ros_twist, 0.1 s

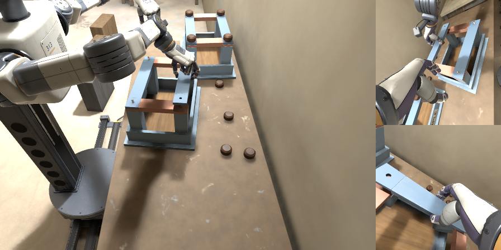R 570 31 227, 0 0 -100, 99 -13 0, 44, tips 15 17 124, 24 76 125, 6 76 125, -10 43 56, -22 42 51. L 420 260 309, 0 0 -100, -65 76 0, 63, tips 15 -8 124, 24 -86 126, 6 -86 126, -10 -40 66, -21 -39 60. Camera 560 -798 821, 2 68 -73, 100 -3 -1

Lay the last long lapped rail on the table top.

right_twist: {linear: {x: 0.001, y: 0.000, z: -0.011}, angular: {x: 0.00, y: 0.00, z: 0.00}}
right_gripper: {position: 0.030}
right_thumb: {thumb_x: 0.000, thumb_y: 0.000, thumb_z: 0.000}
right_index: {index_x: 0.000, index_y: 0.000, index_z: 0.000}
right_middle: {middle_x: 0.000, middle_y: 0.000, middle_z: 0.000}
right_ring: {ring_x: 0.000, ring_y: 0.000, ring_z: 0.000}
right_little: {little_x: 0.000, little_y: 0.000, little_z: 0.000}
left_twist: {linear: {x: 0.000, y: 0.000, z: 0.000}, angular: {x: 0.00, y: 0.00, z: 0.00}}
left_gripper: {position: 0.063}
left_thumb: {thumb_x: 0.000, thumb_y: 0.000, thumb_z: 0.000}
left_index: {index_x: 0.000, index_y: 0.000, index_z: 0.000}
left_middle: {middle_x: 0.000, middle_y: 0.000, middle_z: 0.000}
left_ring: {ring_x: 0.000, ring_y: 0.000, ring_z: 0.000}
left_little: {little_x: 0.000, little_y: 0.000, little_z: 0.000}
